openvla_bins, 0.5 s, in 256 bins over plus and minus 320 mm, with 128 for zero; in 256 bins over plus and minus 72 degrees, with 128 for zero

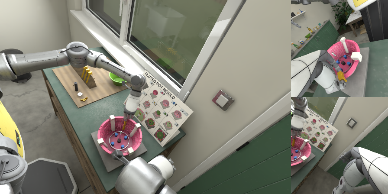R 16 264 513, -22 68 70, 77 -32 56, 104, tips 9 -10 133, 25 112 135, 6 113 135, -11 113 131. L -111 120 912, -20 69 69, 17 -67 72, 14, tips 15 -29 134, 17 -70 136, 7 -48 68, -11 -47 60. Base. Camera 867, 22 -68 -70

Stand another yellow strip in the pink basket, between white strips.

128 128 128 128 128 128 255 128 128 128 128 128 128 128 128 128 128 128 128 129 127 127 128 128 128 49 128 129 128 128 126 128 128 128 132 128 129 132 128 128 128
